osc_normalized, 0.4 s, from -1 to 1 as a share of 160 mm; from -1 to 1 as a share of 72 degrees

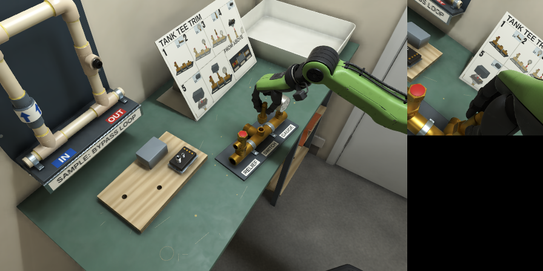R 596 -211 157, 1 -1 -100, 99 -15 1, 8, tips 15 36 124, 24 59 125, 6 59 125, -10 43 56. Base. Camera 446 410 773, 32 -56 -77, -87 -48 -1

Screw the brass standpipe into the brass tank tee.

[0.000, -0.002, -0.036, 0.000, 0.000, 0.000, 1.00, 0.000, 0.000, 0.000, 0.000, 0.000, 0.000, 0.000, 0.000, 0.000, 0.000, 0.000, 0.000, 0.000, 0.000, 0.000]
